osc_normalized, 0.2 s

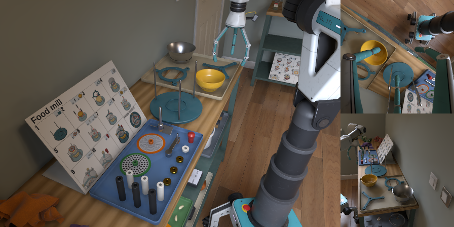R 179 -366 232, -1 0 -100, 44 90 -1, 116, tips 0 -63 200, 56 32 200, -56 32 200. Base. Camera 574 624 717, -11 -79 -61, -99 13 1

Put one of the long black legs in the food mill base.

[0.216, 0.215, 0.017, 0.002, -0.009, 0.118, -0.10, 0.000, 0.047, 0.000, -0.039, -0.019, 0.000, 0.039, -0.019, 0.000, 0.000, 0.000, 0.000]
